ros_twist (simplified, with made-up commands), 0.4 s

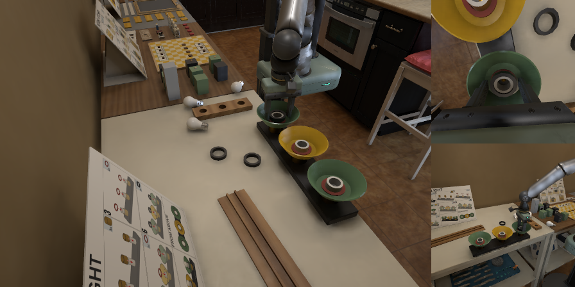R 404 -262 905, 0 1 -100, -16 -99 -1, 59. Base. Camera 1055 -657 1424, -73 21 -65, 30 95 -3

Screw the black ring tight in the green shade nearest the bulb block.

twist: {linear: {x: -0.001, y: 0.001, z: 0.000}, angular: {x: -0.01, y: -0.02, z: 2.08}}
gripper: {position: 0.059}
cmd_vel: {linear: {x: 0.000, y: 0.000}, angular: {z: 0.000}}
